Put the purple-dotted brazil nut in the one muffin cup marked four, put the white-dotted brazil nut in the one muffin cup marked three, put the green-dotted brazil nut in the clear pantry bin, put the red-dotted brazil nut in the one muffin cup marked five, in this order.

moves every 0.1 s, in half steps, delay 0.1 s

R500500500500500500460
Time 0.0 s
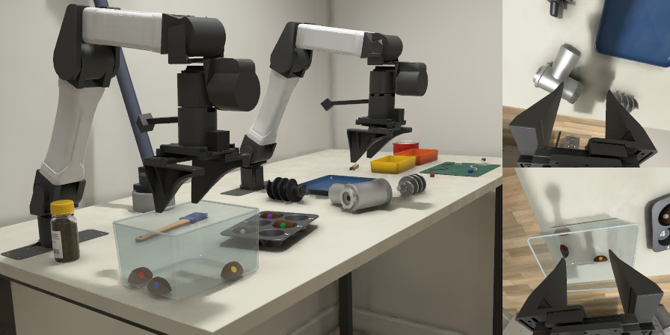C509 R470549466499600502563499578075 L562551580498600499562502578075

R506482510498502496460
R516454528496502491460
R536442553493504484500
R562442580488504477500
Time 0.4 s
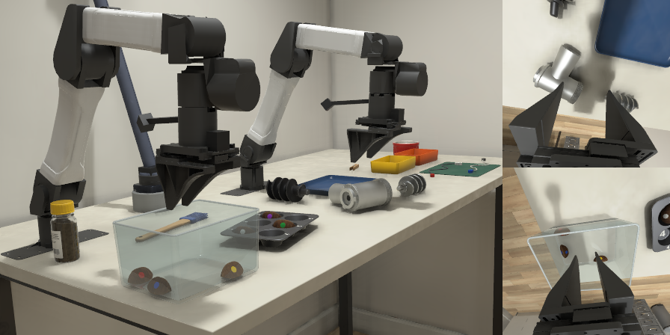C509 R470548467499600502563499577031 L562551580498600499562502578075

R583450604484502472500
R591468618482502471500
R589494622484500472500
R585518620485500475500
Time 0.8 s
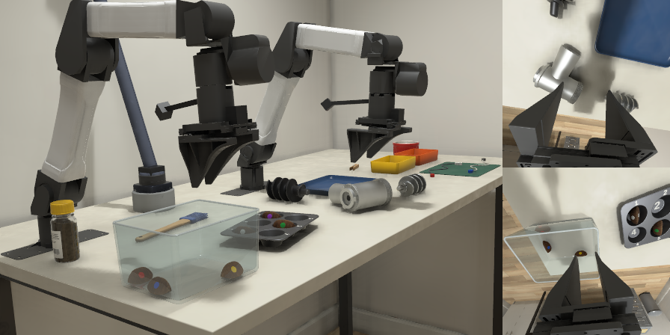C509 R481542482510599497560497580031 L562551580498600499562502578075

R585534612485498475500
R584544610486498473500
R585550608487496474500
R586558611488496477500
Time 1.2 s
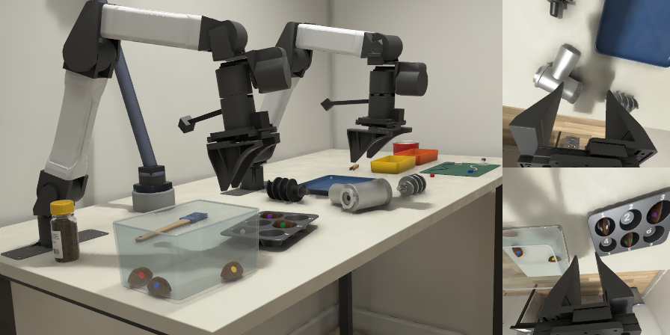C509 R490549500516599494555496584031 L562551580498600499562502578075

R586560611488496477500
R584568610489496480500
R578574608489494484500
R569574603491494488500
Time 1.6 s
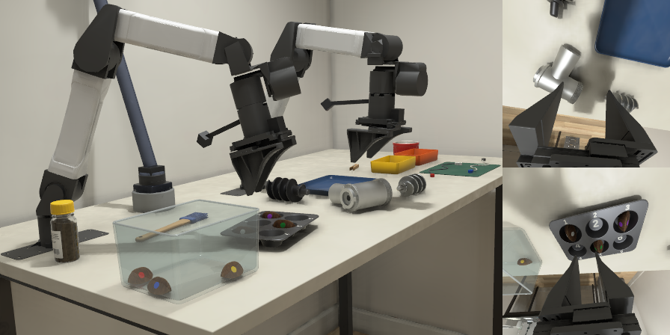C509 R501555517527596491548495587031 L562551580498600499562502578075

R559560586493494489500
R549540566494496490500
R538524546496498491500
R530514527497500494500
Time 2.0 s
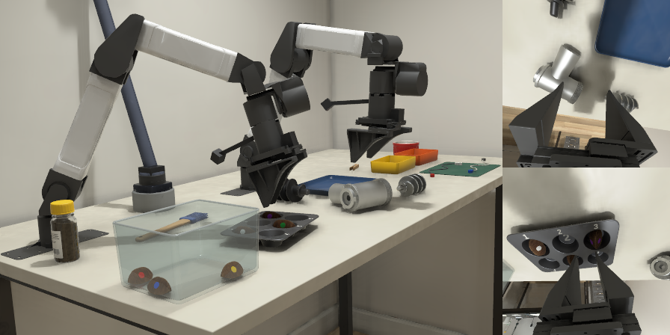C509 R507563530530595491543496590031 L562551580498600499562502578075

R526508515
R523504509
hold
hold
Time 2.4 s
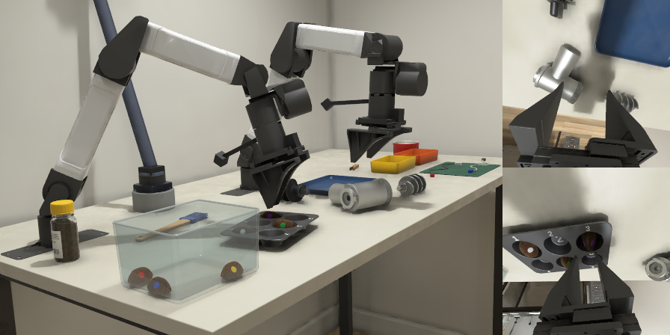C509 R509564532531594490542495591031 L562551580498600499562502578075

R514510508
R503524511499506502500
R494540515501510503500
R494552518501514503500
R493560519502514501500
R494562515
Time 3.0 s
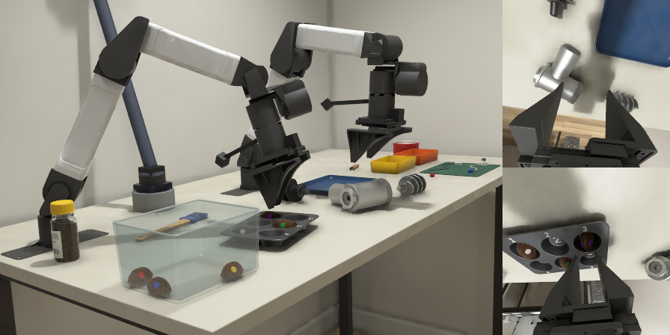C509 R509565533532594490544495590031 L562551580498600499562502578075

R500560512
R500556507
R500552504499504502497
R497548501498504503500
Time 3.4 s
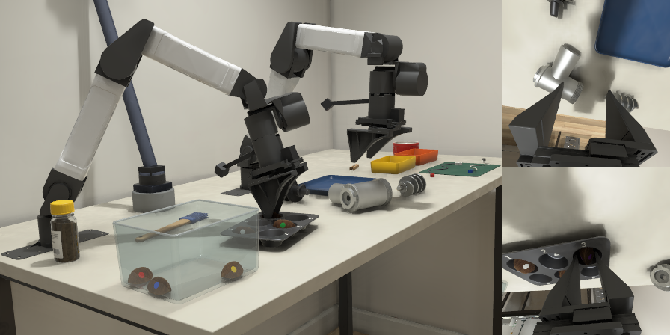C509 R508571534531595490547494588031 L562551580498600499562502578075

R495546497497504505495
R493540496
R491532495
R491530495497504505493
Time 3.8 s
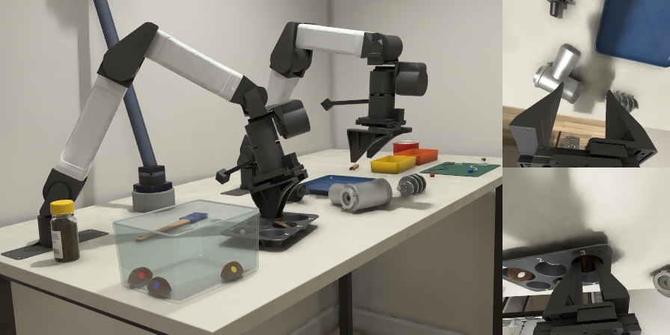C509 R508574535531595490547494588024 L562551580498600499562502578075

hold
hold
hold
R499488497498502499493
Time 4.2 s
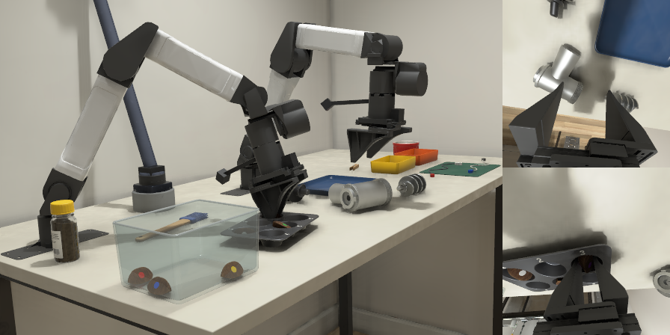C509 R508574535531595490548494588022 L562551580498600499562502578075

R504448498499502497500
R495416493498498499500
R488392486499494502500
R492392458499490497500
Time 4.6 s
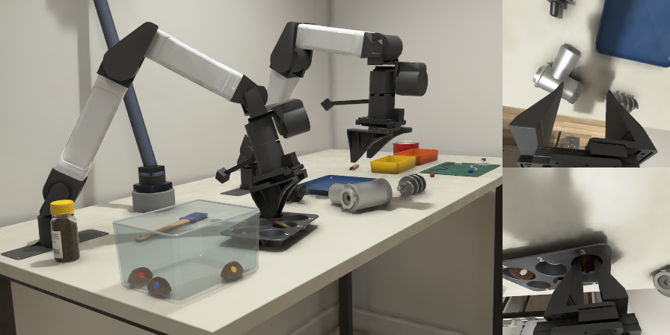C509 R508572534530595490548494588022 L562551580498600499562502578075

R495410425500486493500
R497440391500486493500
R500470370498488492500
R497496371499490495500
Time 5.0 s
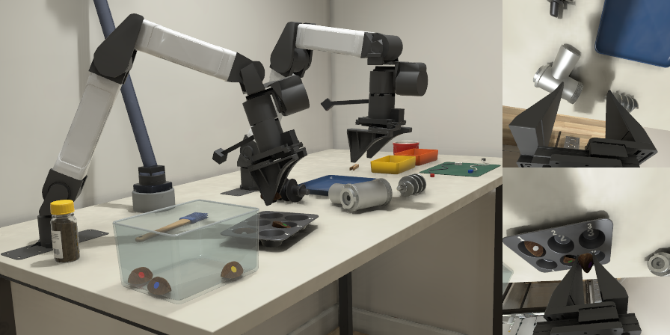C509 R508561528532594491546493589022 L562551580498600499562502578075

R493514385499490497500
R490528411499492502500
R494534431501494503500
R497532454502496504500
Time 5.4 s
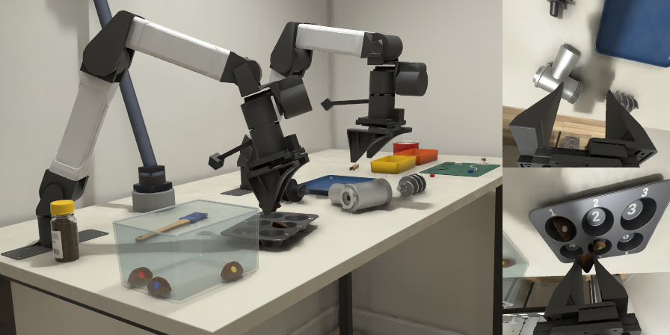C509 R507562509531594489546495589022 L562551580498600499562502578075

R496530472
R496528484
hold
R496524495501498505500
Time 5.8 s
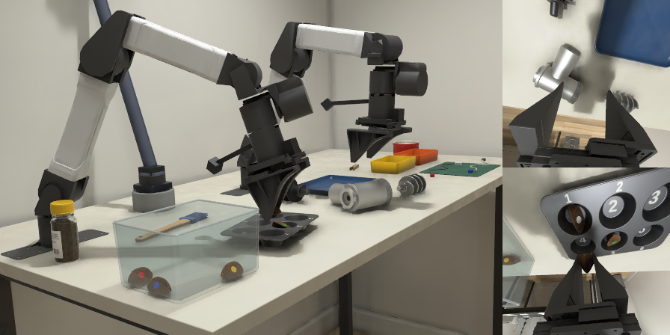C509 R507563503532594489546495589022 L562551580498600499562502578075

hold
hold
R502508492498502496500
R508496486494506487500
R514498480491504481500
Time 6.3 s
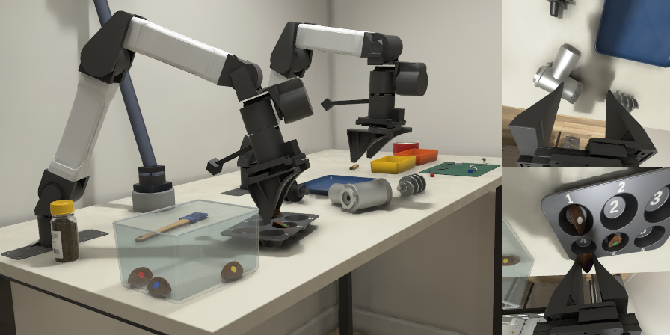C509 R507564503532594489546495589022 L562551580498600499562502578075

R516504477489502480500
R514520476490500485500
R512536479493500491500
R506542482495500497500
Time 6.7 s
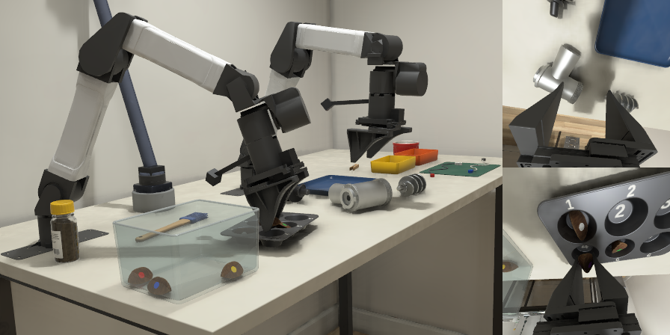C509 R507568502535593487546495589022 L562551580498600499562502578075

R497544485
R494544487495500504500
R490542489496500507510
R490536489496500507505
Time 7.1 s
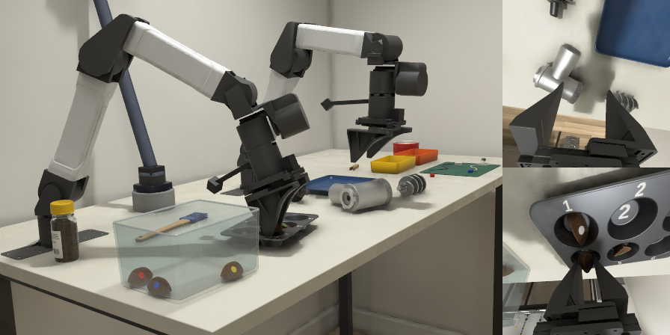C509 R507571502536592487546495589024 L562551580498600499562502578075

hold
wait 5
R497482494500502500500
R500444496500504496500
R490414501
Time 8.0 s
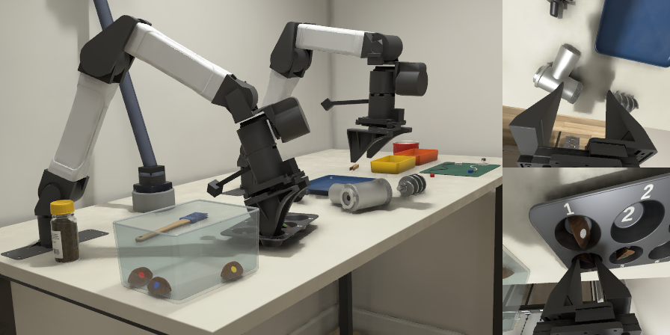C509 R507572501536592486546495588027 L562551580498600499562502578075

R480394511501500498504
R464402525502492497500
R451428541503486495500
R441466544505484499500
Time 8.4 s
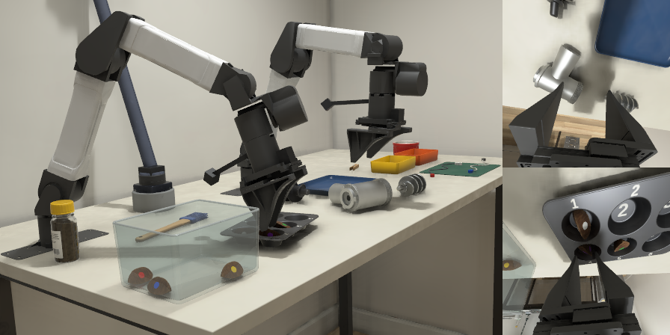C509 R505565502535593486546495589031 L562551580498600499562502578075

R438500547504482505500
R445518538
R463516524503488506500
R479504516
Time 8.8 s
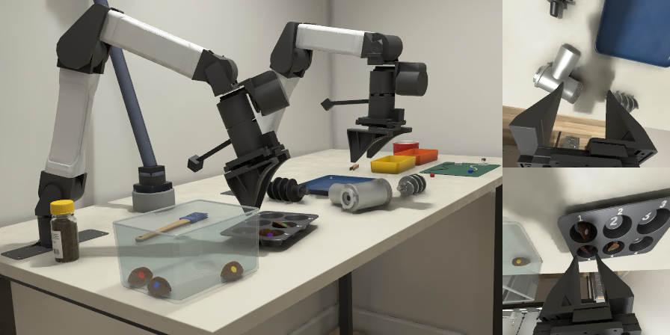C509 R498561507536593489542494591031 L562551580498600499562502578075

hold
hold
hold
R496522511503498499500
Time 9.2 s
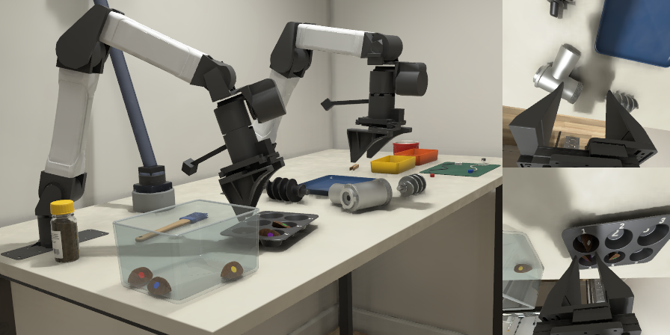C509 R495563508533594491541495591031 L562551580498600499562502578075

R494554515502500504500
R495568516
R501570514503500502500
R505564512
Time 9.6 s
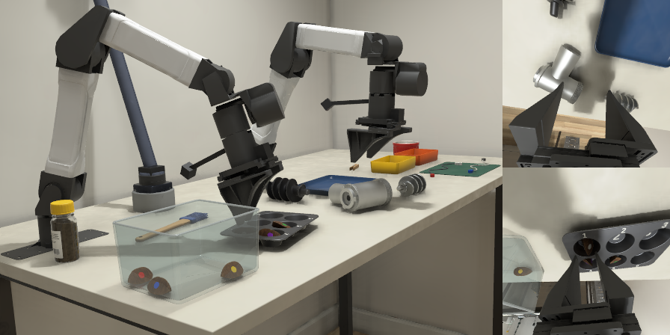C509 R494566508533594491541495591031 L562551580498600499562502578075

R504554509503500499497
R503542506503502499500
R497538505503502502496
hold
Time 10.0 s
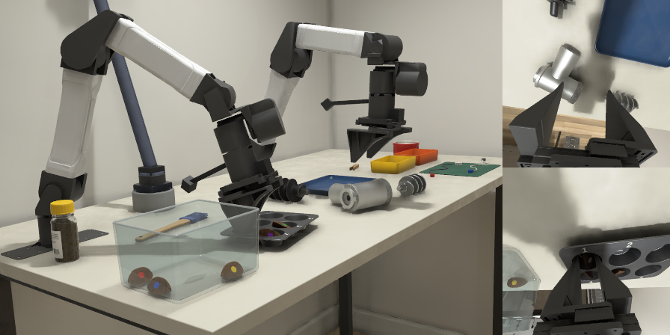C509 R495573509533594491540495591028 L562551580498600499562502578075

R494526506
hold
R494524506502502504493
hold
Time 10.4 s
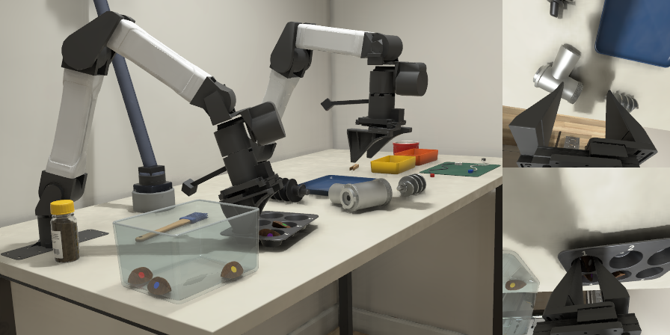C509 R495574509533594491541495591024 L562551580498600499562502578075

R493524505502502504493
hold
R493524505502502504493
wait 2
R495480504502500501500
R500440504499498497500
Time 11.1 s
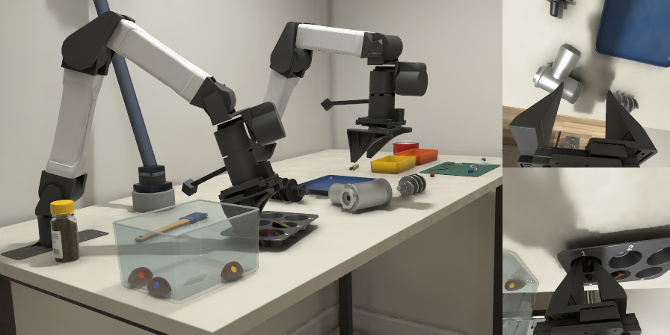C509 R495574509533594491541494591020 L562551580498600499562502578075

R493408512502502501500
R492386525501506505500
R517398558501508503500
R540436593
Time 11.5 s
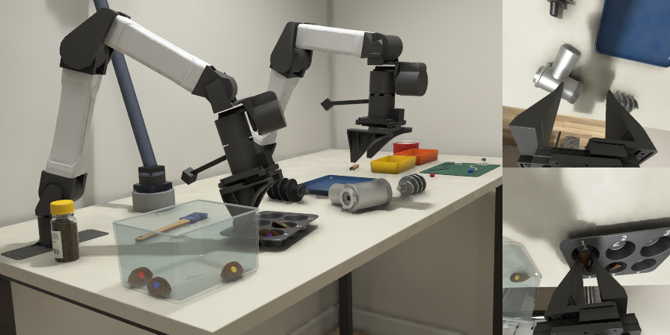C509 R495566509532595492541495591021 L562551580498600499562502578075

R549484619499504506500
R549522626498500511500
R541544605499500513500
R527540576497500512500
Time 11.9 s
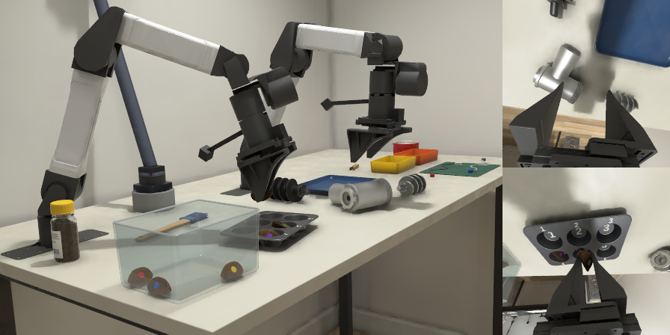C509 R504560526534594493538493592020 L562551580498600499562502578075

R520522549498502508500
R520506530
R516500516497504501500
hold
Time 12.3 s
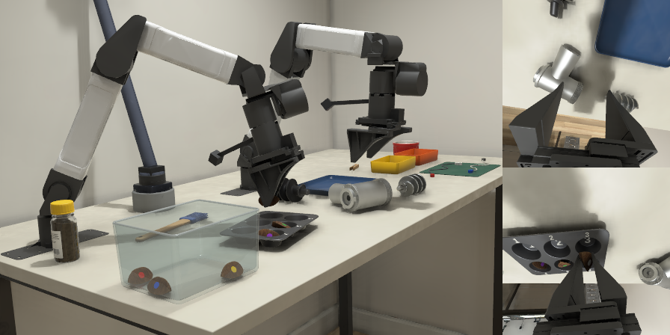C509 R507563534531595494537494593020 L562551580498600499562502578075

hold
R500510504498502503500
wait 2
R499526502496498502500
R497544501496496502500
R500558500496494500500
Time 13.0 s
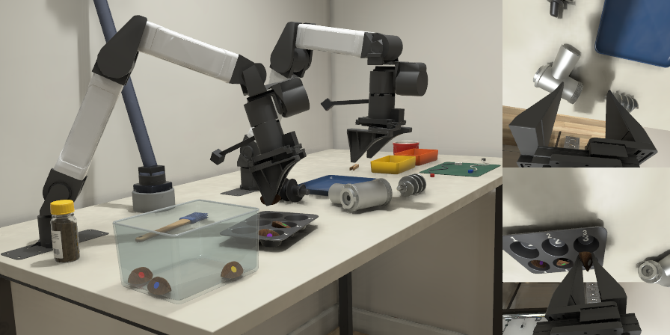C509 R507563535531595493537494593020 L562551580498600499562502578075

R500568500
R500566500
R504556500
R502546501497496501500
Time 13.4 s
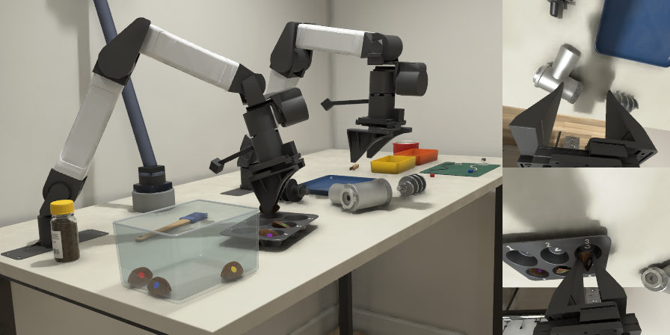C509 R507569534531595493537495593020 L562551580498600499562502578075

R496540500496496502510
R494534499496496502507
hold
hold
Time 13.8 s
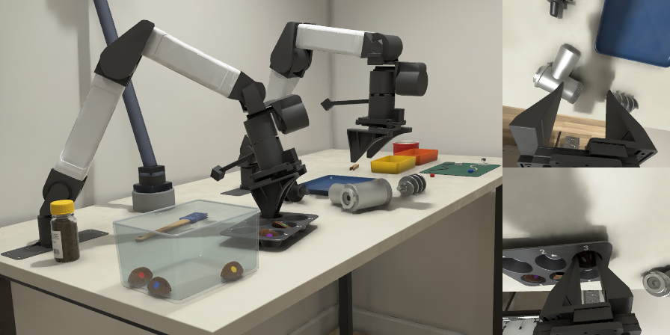C509 R507571535532594493536494593028 L562551580498600499562502578075

hold
hold
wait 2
R496478500497496501500
R498438499498496496500
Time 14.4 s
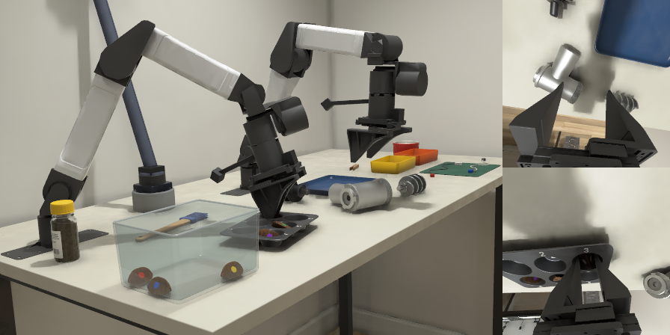C509 R507572535532594493536494593027 L562551580498600499562502578075

R499408486499492497500
R508390467499490497504
R531410435500488493500
R547448405501490491500
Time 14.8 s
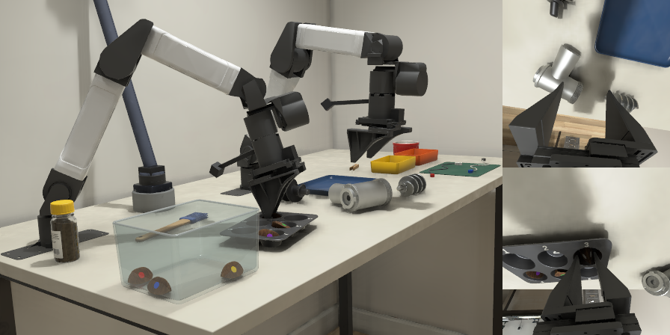C509 R507568534531595493535495593030 L562551580498600499562502578075

R541490390499496495500
R529518399498500499500
R520530431
R517528463501496503500
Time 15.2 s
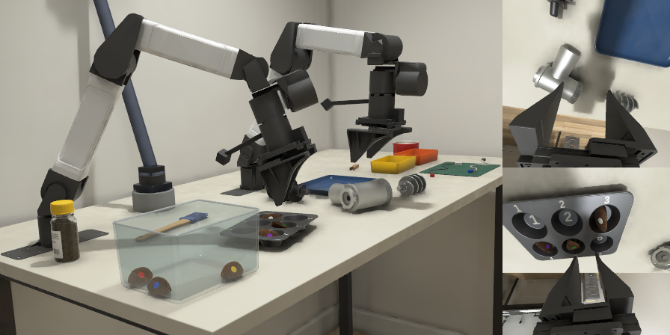C509 R513560520536593493536494593031 L562551580498600499562502578075

R516520484
hold
hold
hold
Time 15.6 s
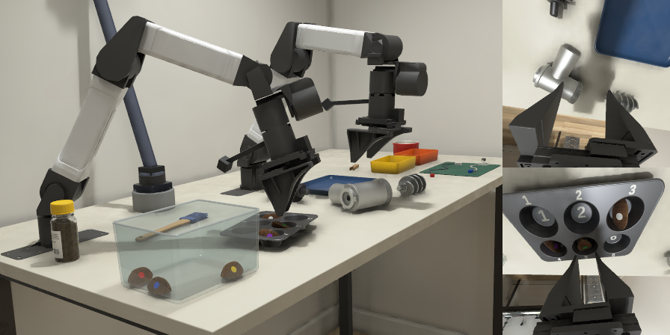C509 R513564515533594492536495593031 L562551580498600499562502578075

R504532493502494501500
R496558491502492504500
R496572491502490504500
R493582489501492505500
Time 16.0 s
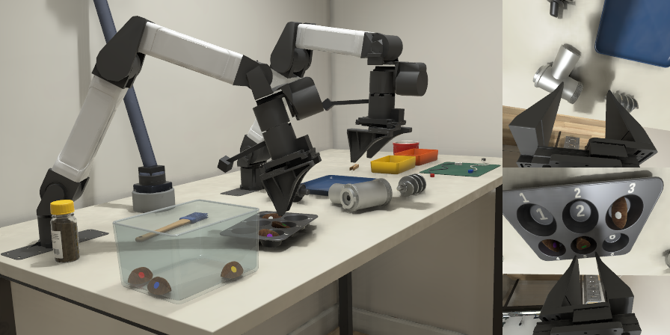C509 R514564515535593493535494594031 L562551580498600499562502578075

R494574490
R501560494501494503497
R499548497
R494544499500496504494
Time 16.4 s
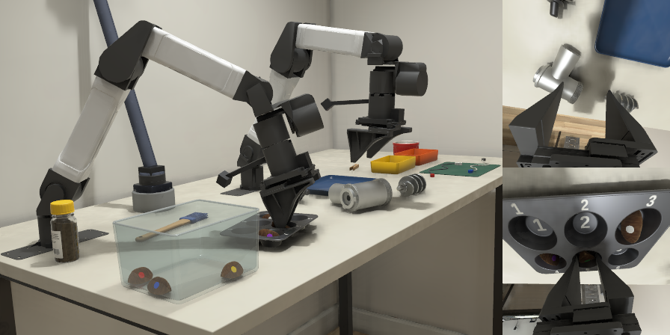C509 R513572515534594494533494594030 L562551580498600499562502578075

R491540499501496505500
R490534501
R491530499
R491530499501496505493
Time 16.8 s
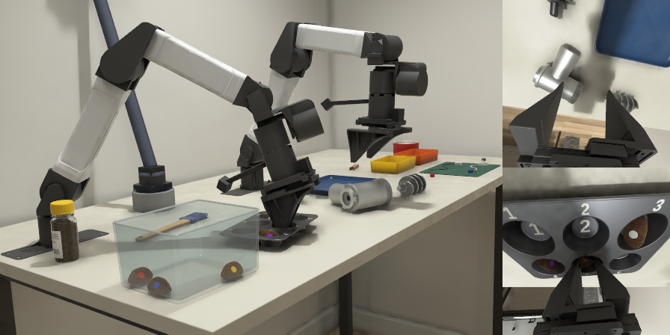C509 R513574515534594494532494595024 L562551580498600499562502578075

hold
hold
hold
R491530499501498505493
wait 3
R496484500500498500500
R497438498499496497500
R487402495500492500500
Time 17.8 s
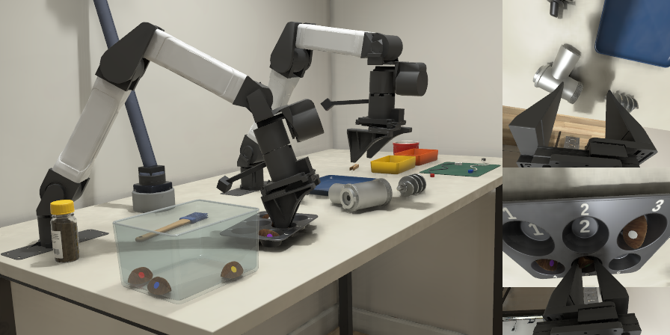C509 R513573515534594495532494595023 L562551580498600499562502578075

R476374490501486503500
R474364480499474497500
R469376466500460493500
R453406449499448495500
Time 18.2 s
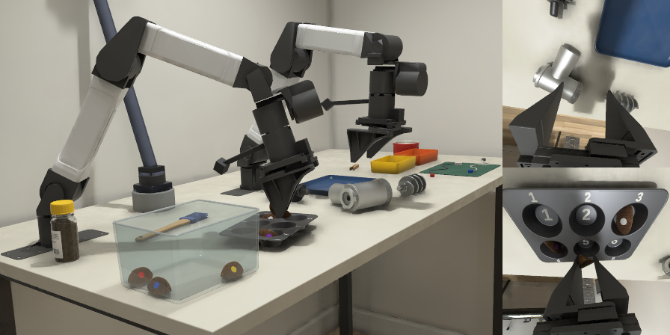C509 R512562514534594496527494596023 L562551580498600499562502578075

R440438437497440498500
R431456432497436501500
R423464434497432501500
R420466435497430501500
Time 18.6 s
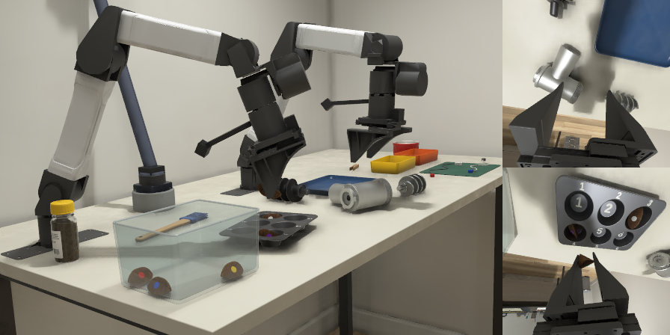C509 R506553505536593502506495600023 L562551580498600499562502578075

R423460434497430498500
R430452433497430494500
R436448432496432491500
R438448436496432491500
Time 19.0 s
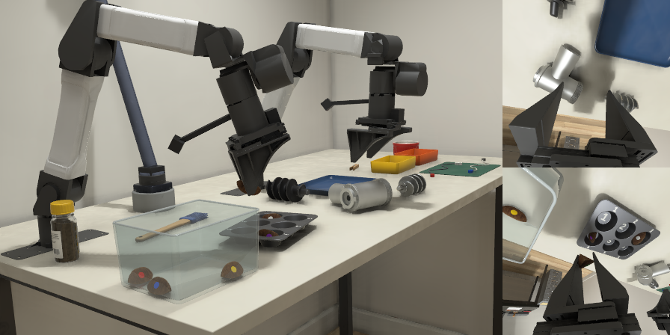C509 R497549494535593509480498598023 L562551580498600499562502578075

R440452440496432491500
R446460443495430493500
R448466442495428493500
R447472432497428494500
